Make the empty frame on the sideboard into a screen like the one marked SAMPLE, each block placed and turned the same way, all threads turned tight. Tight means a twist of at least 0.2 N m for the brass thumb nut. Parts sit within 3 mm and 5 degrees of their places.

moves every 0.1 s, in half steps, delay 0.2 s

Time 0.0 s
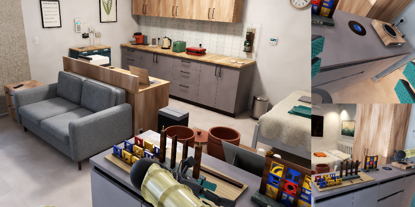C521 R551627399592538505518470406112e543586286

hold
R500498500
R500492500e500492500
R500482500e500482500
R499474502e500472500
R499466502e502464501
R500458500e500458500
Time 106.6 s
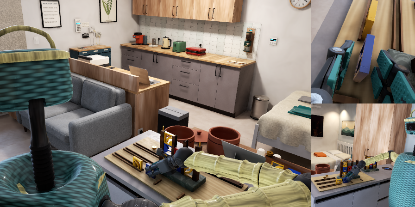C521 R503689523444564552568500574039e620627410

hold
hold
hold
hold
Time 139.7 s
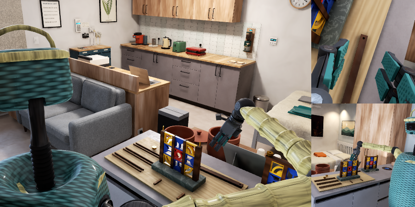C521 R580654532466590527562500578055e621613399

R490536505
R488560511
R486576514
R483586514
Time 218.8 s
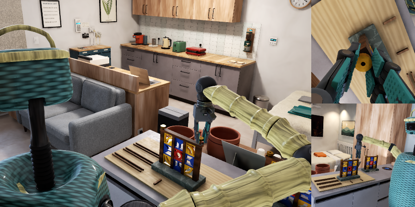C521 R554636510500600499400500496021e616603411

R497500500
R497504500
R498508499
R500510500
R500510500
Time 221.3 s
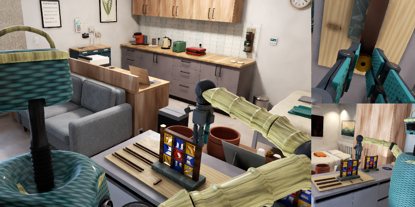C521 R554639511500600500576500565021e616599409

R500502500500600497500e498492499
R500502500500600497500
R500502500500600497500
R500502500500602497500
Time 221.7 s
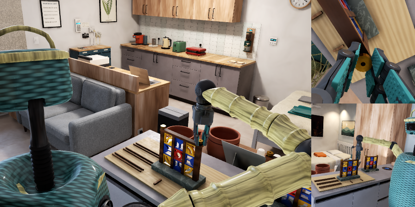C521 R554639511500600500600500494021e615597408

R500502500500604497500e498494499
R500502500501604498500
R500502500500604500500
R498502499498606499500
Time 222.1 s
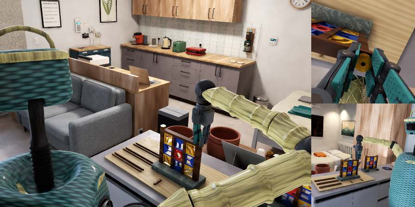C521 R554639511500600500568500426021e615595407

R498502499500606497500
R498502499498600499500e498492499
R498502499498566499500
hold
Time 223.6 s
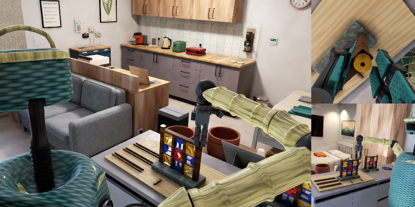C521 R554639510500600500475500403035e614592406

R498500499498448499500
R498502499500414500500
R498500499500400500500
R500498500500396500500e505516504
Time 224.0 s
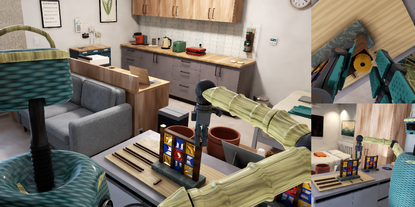C521 R554639510500600500501500400035e614592407

R497500500499398502500
R497500500499398502500
R498500499500398500500
R498498499500400500500
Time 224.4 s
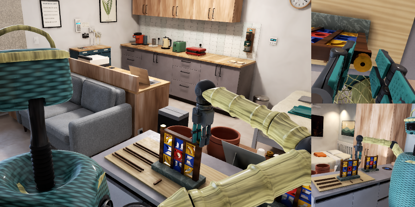C521 R554639510500600500570500429035e615595407

R498498499499400502500e503516505
R499500502499400502500
R499502502502400501500
R500500500502400501500
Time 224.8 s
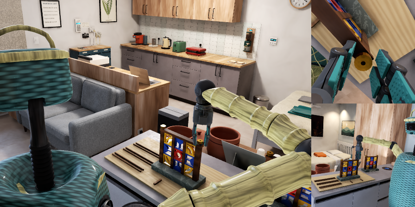C521 R554639510500600500600500497035e615597408

R498498499499400502500
R497498500499400502500
R497500500500400500500
R498500499500400500500e503514503
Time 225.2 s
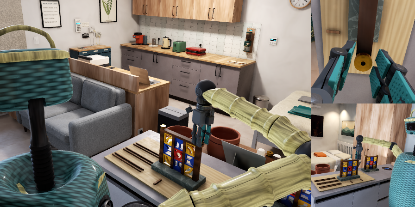C521 R554639510500600500575500566035e616599408

R498498499500398500500
R499500502500398500500
R497500500499400502500
R498500499499400502500
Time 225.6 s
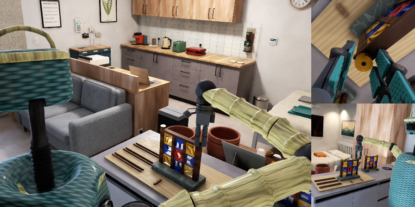C521 R554639510500600500508499600035e616601409

R498498499500400500500e502512504
R498498499500400500500
R497500500500400500500
R499500502500408500500
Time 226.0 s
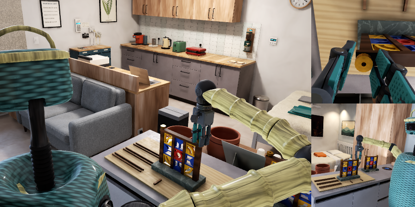C521 R554639510500600500438500578035e617603409

R498498499500444500500
R498498499
hold
R499500502500500500465
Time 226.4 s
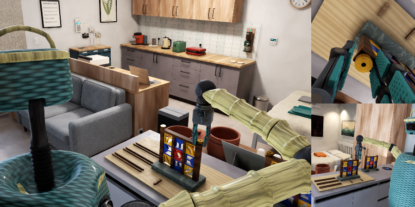C521 R554639510500600500407500536035e617604410

hold
hold
R500498500500502500500
R500498500500510500500
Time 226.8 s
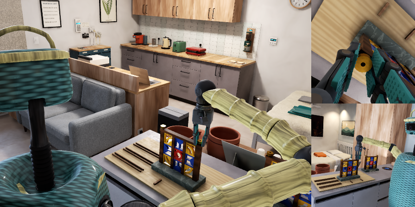C521 R554639511500600500407500536022e617604410

R498498499500546500500
R498498499500584500500e500498500
R500498500498598499500
R500498500500600497500
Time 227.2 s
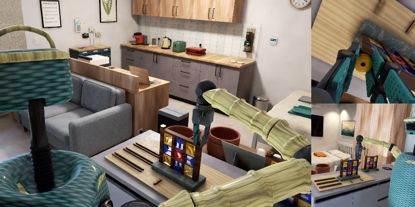C521 R554639511499600500418499557021e617604410

R498498499501602498500
R500498500501602498500
R500498500500600500500
R500498500500600500500e498496499
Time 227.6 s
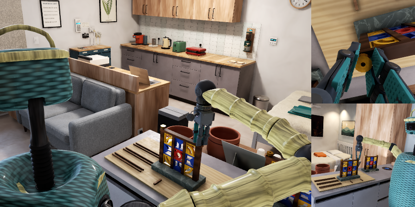C521 R554639511500600500480500598021e617602409

R500498500500602497500
R500498500500600497500
R500498500501600498500
R500498500501600498500e500494497
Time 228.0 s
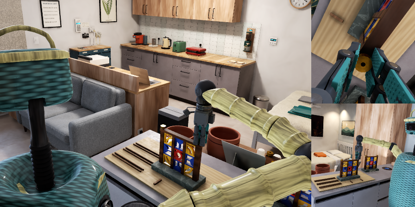C521 R554639511500600500552500585021e616600409

R500498500501602498500
R500498500500600497500
R500498500500600497500
R500498500501602498500
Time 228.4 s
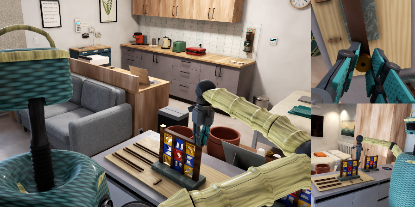C521 R554639511500600500597500526021e616599408

R500498500501600498500e498496499
R500498500500602497500
R500498500498604499500
R500498500500604497500
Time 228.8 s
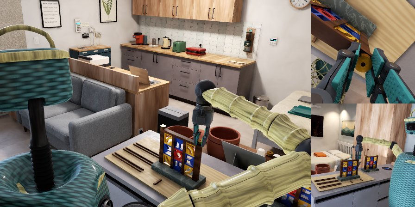C521 R554639511500600500588500453021e615596408

R500498500500606497500
R500498500498606499500
R500498500498606499500e497490497
R500498500500592497500
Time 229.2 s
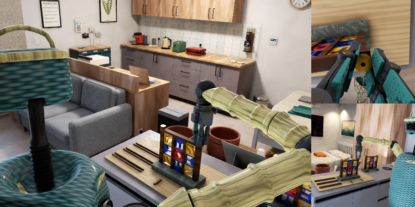C521 R554639511500600500528500404021e615594407

R500498500498554499500
hold
hold
R500498500500500500514
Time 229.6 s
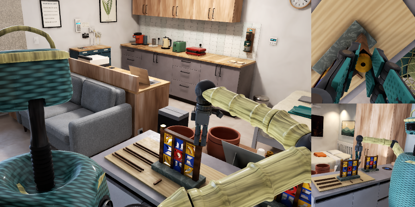C521 R554639511500600500475500403021e614592407

hold
hold
hold
R497500500498498499500
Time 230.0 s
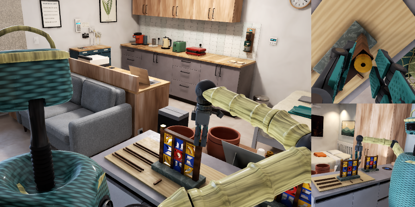C521 R554639511500600500475500403035e614592406

R498500499500468500500
R498498499500426500500
R498498499500400500500
R497500500500394500500e505518507
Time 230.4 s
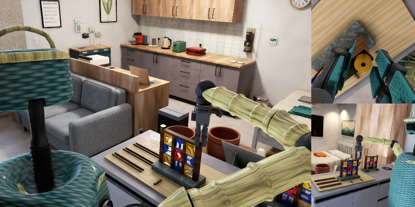C521 R554639511500600500492500400035e614592407

R497500500499396502500
R500500500499398502500
R500498500502400501500
R498498499502400501500
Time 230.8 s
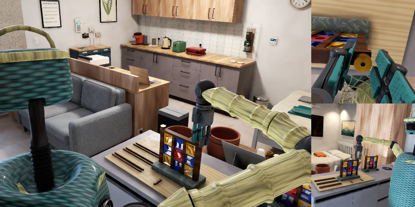C521 R554639511500600499565499424035e615595408

R497500497500400500500
R497500500500400500500e503514505
R499500502499400502500
R500500500499400502500
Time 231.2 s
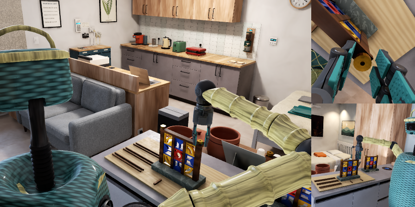C521 R554639510500600500599500489035e615596408

R498500499500400500500
R497498500500400500500
R497498500500400500500e502512504
R497498500500398500500
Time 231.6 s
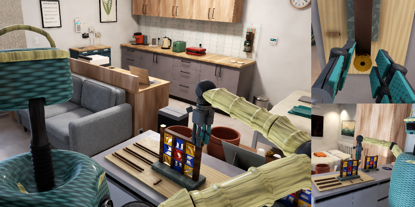C521 R554639510500600500580500560035e616599408

R498500499499398502500
R498498499499400502500
R498500499500400500500
R497500500500400500500e502512504
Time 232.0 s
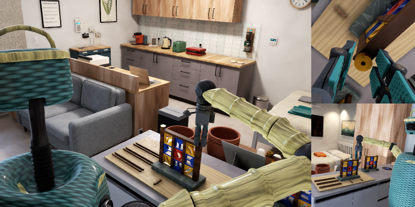C521 R554639510500600500516500599035e616601409

R497500500499400502500
R500500500499400502500
R500498500500400500500
R498498499500400500500
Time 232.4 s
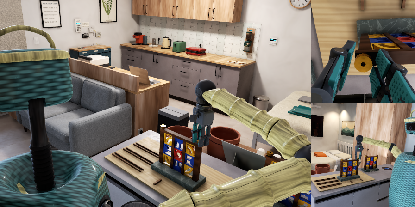C521 R554639510499600500444500583035e617603410

R497500500500430500500
R497500500500472500500
R497498500500494500500
R498498499500500500465
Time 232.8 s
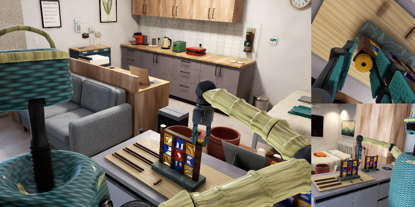C521 R554639510500600500407500537035e617604410

hold
hold
hold
hold
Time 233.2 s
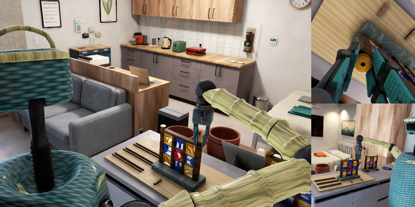C521 R554639510500600500407500537022e617604410

R500500500500530500500e502506501
R500500500500572500500
R500500500501594498500
R500500500500600497500
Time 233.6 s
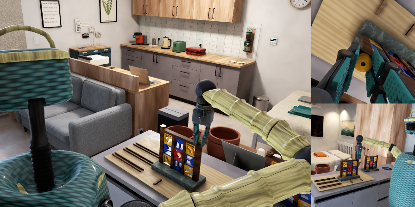C521 R554639511499600500414499551021e617604410

R500500500498602499500
R500498500500600500500
R500498500498600499500e500494497
R500498500500602497500
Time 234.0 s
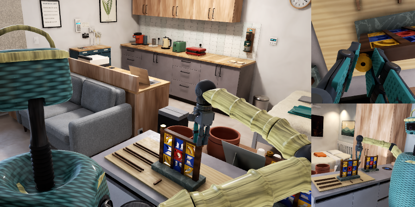C521 R554639511499600500472500596021e617602409

R500498500500602497500
R500498500501600498500
R500498500501600498500e500496497
R500498500501602498500
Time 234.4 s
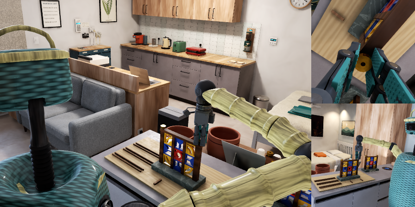C521 R554639511500600500546500589021e616600409

R500498500500600497500
R500498500500600497500
R500498500501602498500
R500498500501602498500
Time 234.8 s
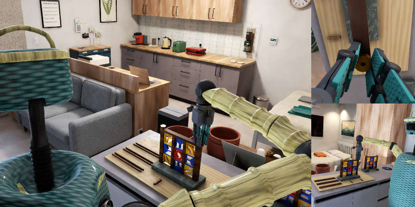C521 R554639511500600500594500534021e616599408

R500498500500600497500e499496502
R500498500500600497500
R500498500500600497500
R500498500500600497500
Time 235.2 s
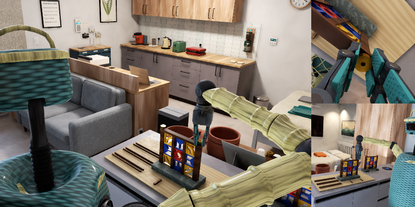C521 R554639511500600500591500459021e615597408

R500498500498602499500
R500498500498604499500
R500498500500606497500
R500498500500604497500e496488499
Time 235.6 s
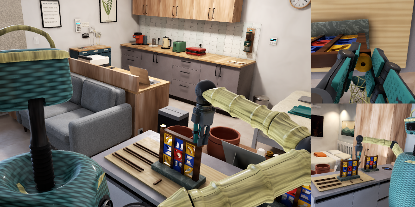C521 R554639511499600500538500407021e615594407

R500498500498574499500
R500498500498532499500
hold
hold
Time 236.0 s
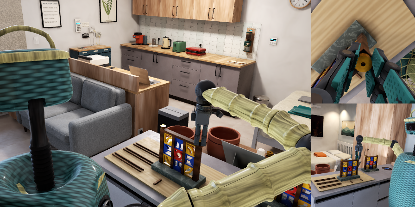C521 R554639511500600500476500403021e614592406

R500498500500500500514
hold
hold
R497498500498498499500
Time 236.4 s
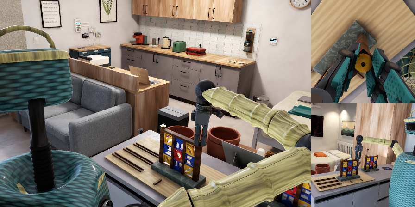C521 R554639511500600500475500403029e614592406

R497500500498486499500
R498500499500446500500
R498500499500410500500
R498498499500396500500e505516504
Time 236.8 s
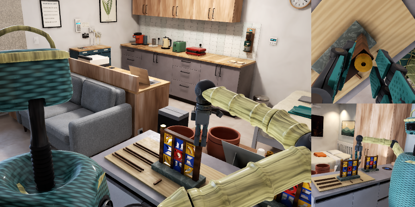C521 R554639511500600500484500401035e614591407

R497498500499396502500
R497500500499398502500
R500500500500398500500
R498500499500400500500
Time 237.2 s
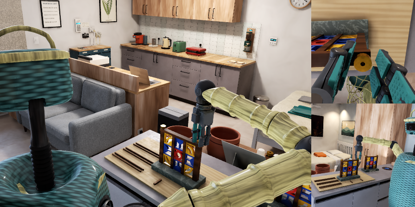C521 R554639511500600500557499418035e615594407

R498498499499400502500
R497498500499400502500e505516504
R497500500500400503500
R500500500500400503500
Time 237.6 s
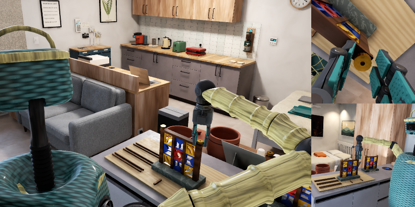C521 R554639510501600500598499480035e615596408

R500498500500400500500
R498500499500400500500
R497500500500400500500
R498500499500400500500e503514503
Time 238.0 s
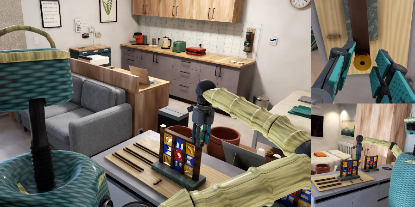C521 R554639511500600500585500552035e616599408

R498498499500400500500
R497500500499398502500
R497498500499400502500
R497500500500400500500
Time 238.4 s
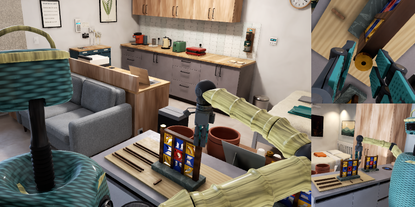C521 R554639510500600500526500597035e616601409

R498500499500400500500e503512503
R498500499499398502500
R500500500499400502500
R499498502500400500500
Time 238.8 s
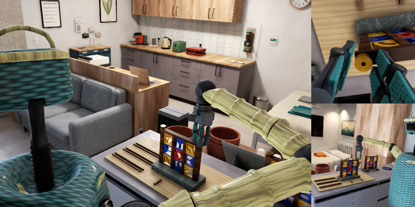C521 R554639510500600500452500588035e617603409

R497498500500412500500
R497498500500450500500
R498500499500484500500
hold
